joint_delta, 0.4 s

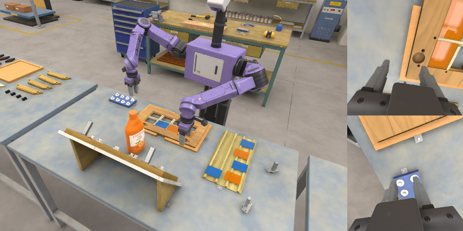R joints 154 61 15 116 -48 -79 -34, 438 -349 107, 0 0 -100, 100 -1 0, 35. L joints 112 24 53 85 -44 -78 -12, 555 128 69, 0 0 -100, -99 -14 0, 67. Torso joints 800. Base. Camera 1292 537 865, -66 -44 -61, -58 82 4

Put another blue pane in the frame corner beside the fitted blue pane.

R500499500500501499500500 L490596483441502467372500 B500500500
